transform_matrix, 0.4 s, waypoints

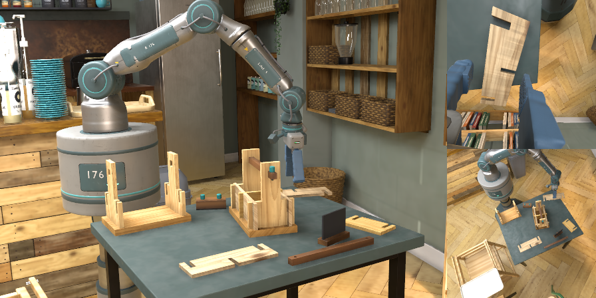R 144 617 62, -14 0 -99, -99 -10 14, 80. Base. Camera 1812 314 481, -98 5 -19, 6 100 -3
matrix: 0.096 -0.986 -0.135 0.144 -0.995 -0.096 -0.005 0.617 -0.009 0.135 -0.991 0.062; gripper: 0.080
base: 0.000 0.000 0.000

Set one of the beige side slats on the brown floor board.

matrix: 0.097 -0.987 -0.129 0.149 -0.995 -0.097 -0.004 0.620 -0.008 0.129 -0.992 0.011
